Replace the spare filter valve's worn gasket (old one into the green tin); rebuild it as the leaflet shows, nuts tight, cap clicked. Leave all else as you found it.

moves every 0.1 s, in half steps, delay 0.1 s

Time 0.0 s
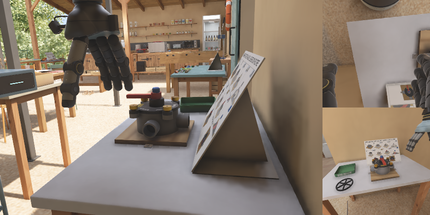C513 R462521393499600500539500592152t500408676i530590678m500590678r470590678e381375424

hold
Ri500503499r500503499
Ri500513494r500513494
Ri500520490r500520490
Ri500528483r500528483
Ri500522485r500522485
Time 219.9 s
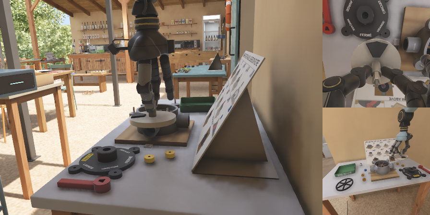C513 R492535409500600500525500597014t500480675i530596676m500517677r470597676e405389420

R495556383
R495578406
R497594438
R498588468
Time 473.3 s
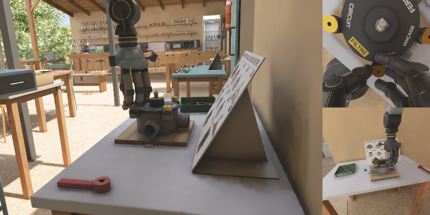C513 R475543453500600499550499413021t500483676i530507674m500527679r470508674e402384463

Rt500516493
R500500500
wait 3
R502500497t500512495m500486496
R503500495502498501500t500503499m500496499
R503500495502500501500t500499500m500501500
Ri500501500r500501500
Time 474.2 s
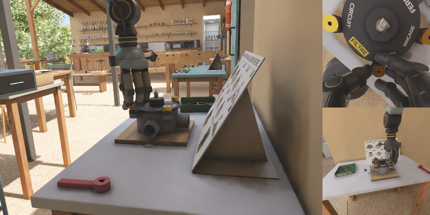C513 R475543453500600500551500414023t500481676i530507674m500527679r470508674e402384463

Rt500500499i500502500m500501500r500502500
R501500498500502500500m500502500
Rt500498499i500504500m500504500r500504500
R501494498t500493500i500512502m500506500r500511502
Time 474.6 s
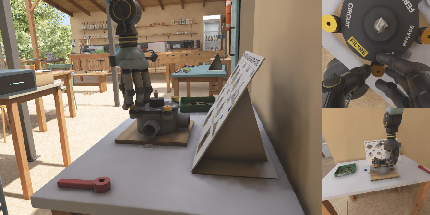C513 R475543453500600500550500413027t500479676i530508674m500529680r470509674e402384463

R501476494t500489500i500517503m500507499r500516503
R498458487t500490500i500515503m500503499r500514503
R495458469t500495500i500510502m500500499r500510502
R493472454i500505501m500498499
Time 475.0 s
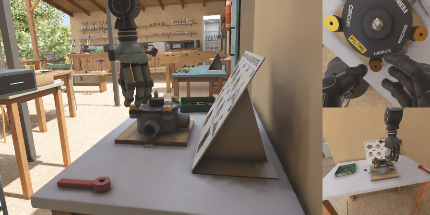C513 R475537451500600500550500413042t500469676i530524677m500535679r470524677e400382462

R496488463m500497500r500503501
R498496485m500497500
Ri500501500m500496500
hold
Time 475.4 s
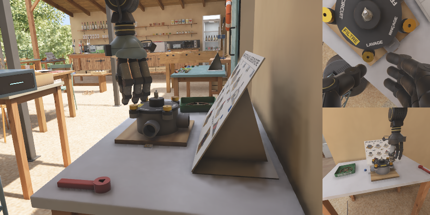C513 R474535445500600500550500413040t500469676i530527678m500532678r470528678e397380459

Rm500497500
Rt500498501i500506502m500501501r500505501
Rt500483505i500523505m500517504r500522504
Rt500460506i500554501m500539505r500555502
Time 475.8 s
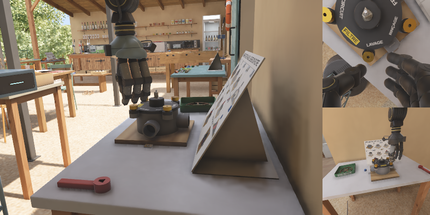C513 R474535445500600500550500413040t500468676i530531679m500530679r470531679e397380459

Rt500447500i500580484m500552499r500580485
Rt500457496i500571475m500544495r500564481
Rr500535484
Rt500485495i500518487m500511497r500516489
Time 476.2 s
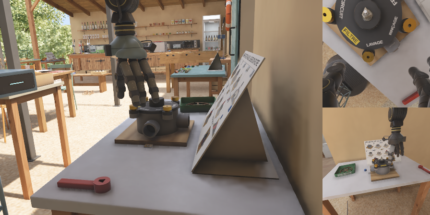C513 R474535445500600500550500413143t500418679i530613666m500584680r470609669e397380459

Ri500507495r500513490
Ri500504497
R498504487500488500500t500501499i500501499m500496500
R495512465500466500500t500506500m500492500
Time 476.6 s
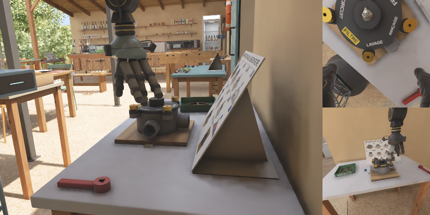C513 R474535445500600500550500414152t500408676i530625657m500590678r470624657e397380459

R492518442500448500500t500510500m500490500
R492520435500440500500t500511500m500490500
R491518437500438500500t500510500m500490500
R488520437500438500500t500508500m500490500
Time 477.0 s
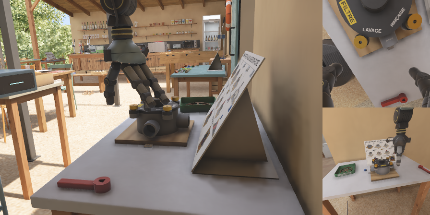C513 R473538434500600500578500437135t500420676i530620661m500577679r470625657e399381452

R489520436500440500500t500506500m500489500
R490520434500440500500t500506500m500489500
R492518435498440499500t500506500m500489500
R491518437498440499500t500507500m500489500
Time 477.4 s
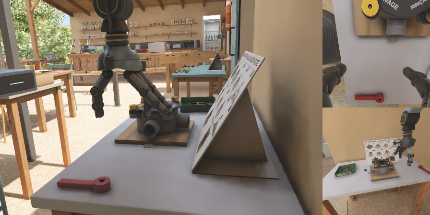C513 R471542422499600500597501476114t500427677i530620661m500564678r470625657e401382440

R491520437500440500500t500508499m500489499
R491520437499438502500t500509499m500489499
R489520436499438502500t500509500m500489500
R491518437500440500500t500509500m500489501
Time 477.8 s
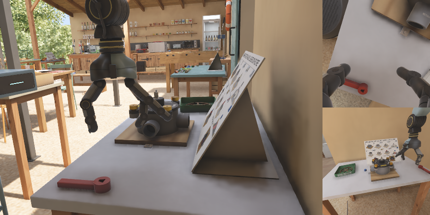C513 R469546409499600500598501519092t500436676i530620661m500551678r470625657e401385429

R489520436500440500500t500509500m500488500
R490520434500440500500t500509500m500488500
R491520437500440500500t500509500m500495500
R491520437500440500500t500510500m500496500
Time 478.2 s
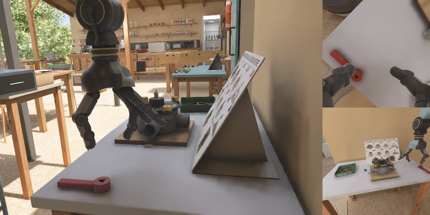C513 R467550396499600500581501559068t500446676i530620661m500537678r470625657e401388416

R491520437498438499500t500511500m500498500
R491518437498438499500t500512500
R491520437500440500500t500501500m500498500
R491520437500442500500t500505499i500503497m500490498r500498502
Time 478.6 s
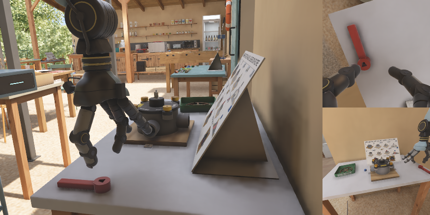C513 R465554383499600500548501588054t500458676i530620661m500535678r470625657e399391404

R492516451500456500500t500502500i500505496m500499500r500499500
R495506476500478500500t500505500m500502500
R499502495500494500500t500501500m500502501r500501499
Rt500504500i500504496m500502500r500503497
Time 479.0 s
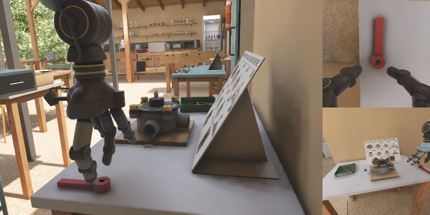C513 R464557375499600500524500597049t500460676i530622660m500533678r470620661e397395394

Rm500501500r500503497
R499502502r500505496
R497516505498498499500i500504496
R496532507r500505496
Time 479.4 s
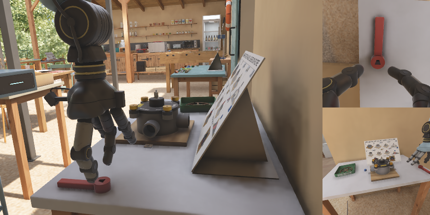C513 R464557375499600500524500597048t500463676i530621660m500534678r470621661e397395394

R497542505501498498500r500504496
R500538500r500502498
R498530499
R500520500
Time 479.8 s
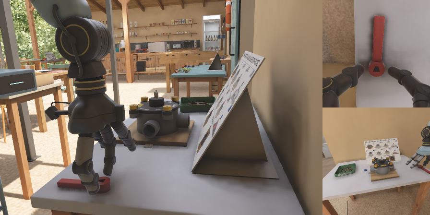C513 R463565376500600500523500597048t500463676i530622660m500534678r470625657e400399392

hold
R500504500
hold
hold
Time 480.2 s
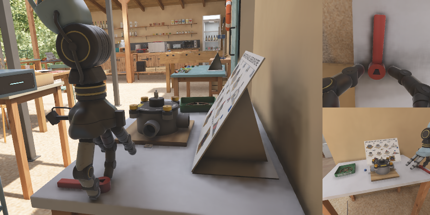C513 R463567376500600500523500597048t500463676i530622660m500534678r470625657e402400391

Rt500504500i500503497m500497500
Rt500507500m500493500
Rt500510500m500490500
Rt500504500m500497500
Rt500506498i500503498m500492498r500497502
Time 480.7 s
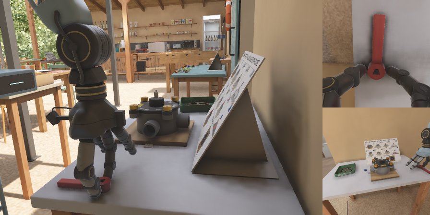C513 R463567376500600500523500597036t500469676i530621661m500528678r470625657e402400391

Rt500513495i500499500m500481493r500493506
Rt500520493i500495504m500470488r500493506
Rt500520493i500492506m500470488r500492506
R500490500i500492506m500470488r500492506
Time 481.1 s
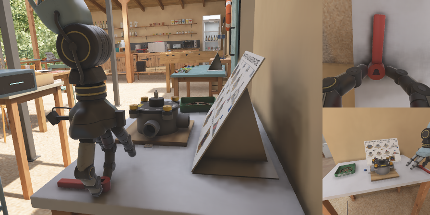C513 R463567376500600500523500597030t500472675i530619661m500526677r470620661e402400391

R500474500i500492506r500492506
R504446509i500492505r500492505
R508414526i500492505r500492505
R519400555i500492505r500492505
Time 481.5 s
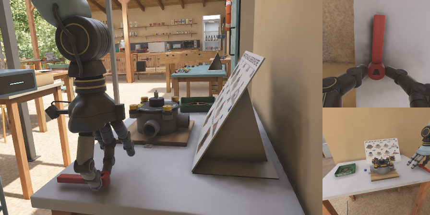C513 R463562377500600500523500597030t500473675i530610669m500525677r470610668e399397393

R530410587i500492505r500492505
R539432611r500492504
R543450623
R542458625502502501500
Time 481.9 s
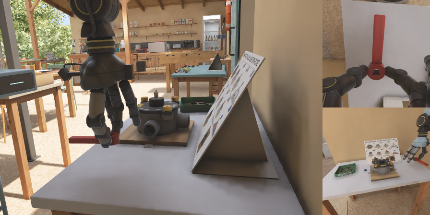C513 R469544392501600500523500597030t500473675i530600674m500525677r470600674e394388405

R544460626r500496501
R544460626
R543460628
R544462626
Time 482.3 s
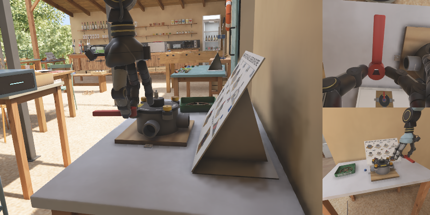C513 R478536417500600500524500597030t500473675i530599675m500525677r470595676e396384417

R544460626
R544462626500502500500
R543462628
R540476617
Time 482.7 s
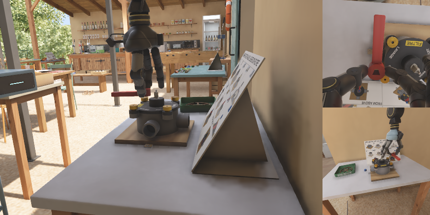C513 R487528443500600500525500597030t500473675i530599675m500525677r470594676e400384428

R533498594
R522514562
hold
R503502506
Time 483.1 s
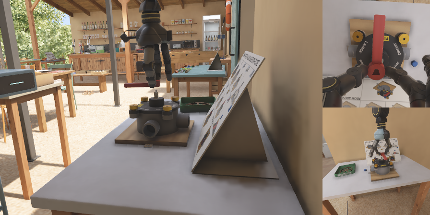C513 R494527462500600499525501597030t500473675i530599675m500525677r470594676e406386436

hold
hold
R497502501501498498500
R497504501
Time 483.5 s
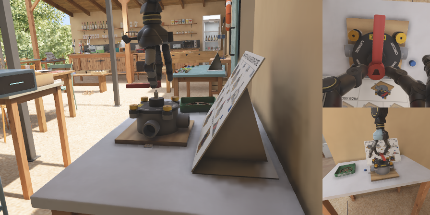C513 R495527463500600500525500597030t500473675i530599675m500525677r470594676e407387437

R498508499
R500512500
R500512500
R500508500
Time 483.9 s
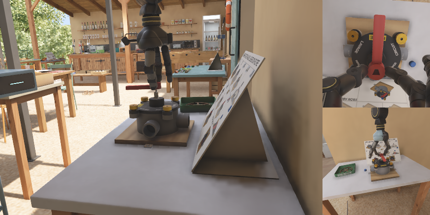C513 R494529463501600500524500597030t500473675i530599675m500525677r470594676e407387436

hold
hold
hold
R500500500
R500502500
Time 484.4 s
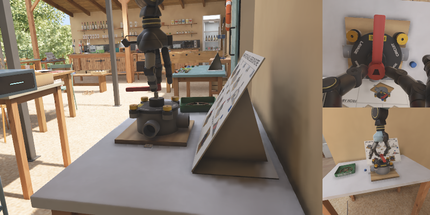C513 R494530463501600500524500597030t500473675i530599675m500525677r470594676e408387436

R498506499
R498508499
R500510500
R500510500
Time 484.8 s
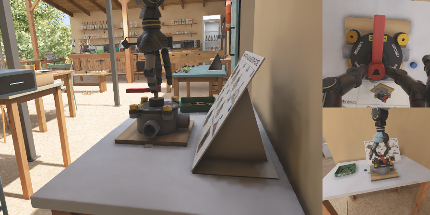C513 R494531463501600500524500597030t500473675i530599675m500525677r470594676e408388436

R500512500
R500510500
R500510500
R500510500
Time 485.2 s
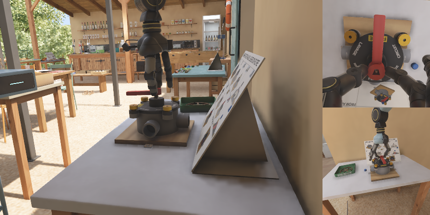C513 R494533463501600500524500597030t500473675i530599675m500525677r470594676e409389436

R498512499
R498512499
R500512500
R500510500
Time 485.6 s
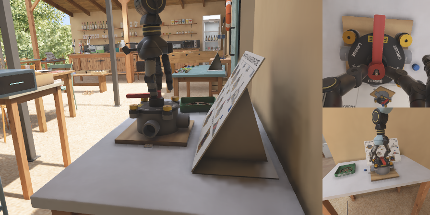C513 R494536463501600500524500597030t500473675i530599675m500525677r470594676e411390436

R500508500
hold
R500500500
hold
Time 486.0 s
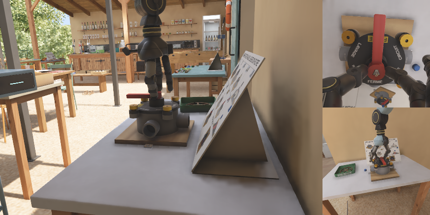C513 R494536463501600500524500597029t500473675i530599675m500525677r470594676e411390436

hold
hold
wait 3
R498502499500498500500t500509498m500486496
Rt500499500m500499500
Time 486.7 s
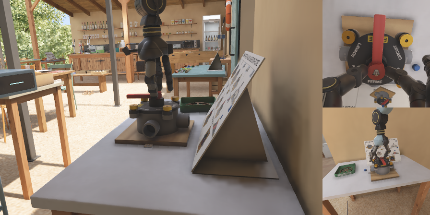C513 R494536463501600500524500597030t500473675i530599675m500525677r470594676e411390436

Rm500501500
R500502500500502500500t500499500
R500500500
R499494502t500498500i500503498m500501500r500504498
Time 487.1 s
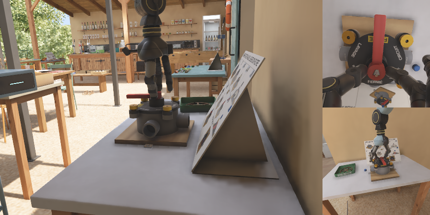C513 R494536463501600500524500597034t500471675i530599675m500528677r470594676e411390436

R502472504t500494500i500506497m500505500r500507497
R506452510t500492500i500514491m500507500r500515492
R517448526t500494500i500514491r500521488
R525460540501500503500i500512491
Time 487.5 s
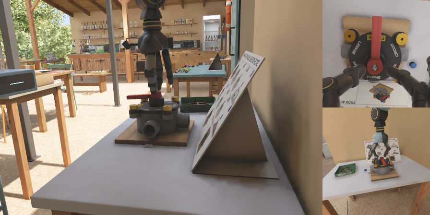C513 R495530464501600500524500597044t500465675i530608670m500533678r470604671e409388437

R523478532t500499500i500512490r500512492
Ri500510492r500509493
hold
Rr500504496
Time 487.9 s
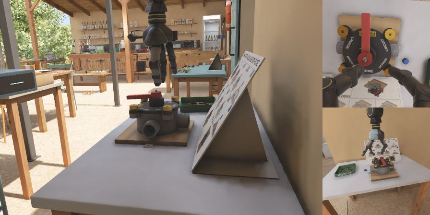C513 R498526469500600500524500597048t500463675i530623658m500535678r470622660e410389439

Ri500501499
Rt500497501m500503501r500501499
Rt500484505m500516504
Rt500464506m500536505
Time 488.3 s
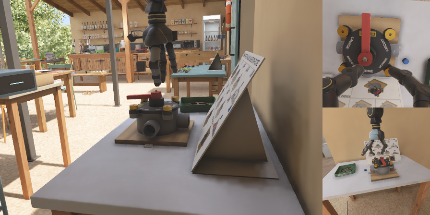C513 R498526469500600500524500597051t500462676i530623658m500536678r470624657e410389439

Rt500452500i500502498m500546500
Rt500461497m500540496
Rm500523495
Rt500487496
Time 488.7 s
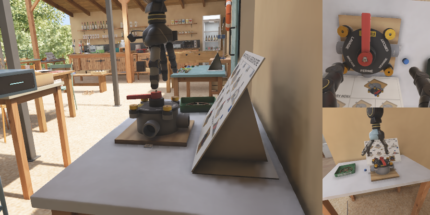C513 R498526469500600500524500597145t500417679i530623659m500585680r470625657e410389439

hold
hold
R510504515500490500500t500501499i500502498m500497500
R518508532500480500500t500505499m500493500
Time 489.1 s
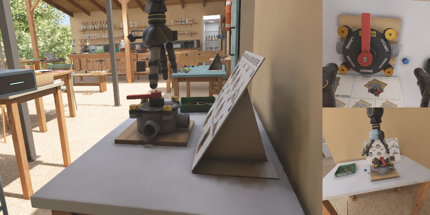C513 R498526469500600500524500597152t500409676i530623659m500590678r470625657e410389439

R525512540500476500500t500509500m500490500
R525512540498476499500t500510500m500490500
R524510538498476499500t500510500m500490500
R525512540500476500500t500508500m500490500
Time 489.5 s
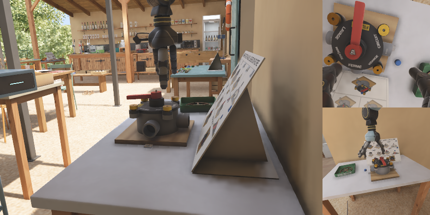C513 R503528477500600500507500600136t500419676i530622660m500578678r470625657e415393440

R525512540500476500500t500507499m500489499
R526512539501476498500t500506499m500489499
R523512539501474498500t500506499m500489500
R524516538500474500500t500507500m500489501
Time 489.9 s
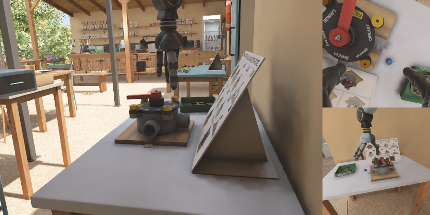C513 R509531485500600500490500600114t500427676i530622660m500565678r470625657e421398442

R523520537500476500500t500508500m500489500
R522524534500476500500t500509500m500488500
R519528530501476498500t500509500m500489497
R518532529501476498500t500509500m500489493
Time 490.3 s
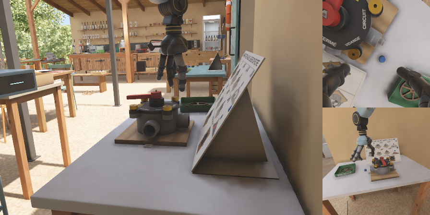C513 R513535492499600500473500596092t500436676i530622660m500551678r470625657e427404444

R515538525501476498500t500509500m500489488
R515540523500476500500t500509500m500489485
R510542518500476500500t500509500m500490489
R511542516501476498500t500510496m500496494
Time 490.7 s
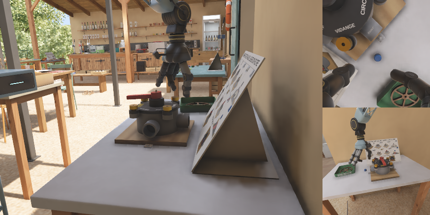C513 R517543497499600500456500590067t500445676i530622660m500535663r470625657e433411446

R507544511501476498500t500511490m500497498
R507546509501476498500t500511486m500497500
R503548506500476500500t500511485m500497500
R502546504498476499500t500510490
